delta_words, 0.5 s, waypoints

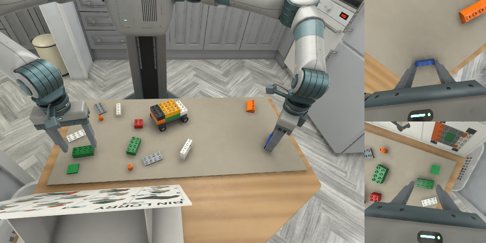R -306 538 369, 0 100 0, -97 0 -24, 76. L 356 565 428, 0 100 0, 54 0 84, 62. Base. Camera 594, 4 74 67, 100 -5 0

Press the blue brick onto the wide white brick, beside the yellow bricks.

R right 0 L left 21 up 42 away 8 ccw 4 close 10 B500500500
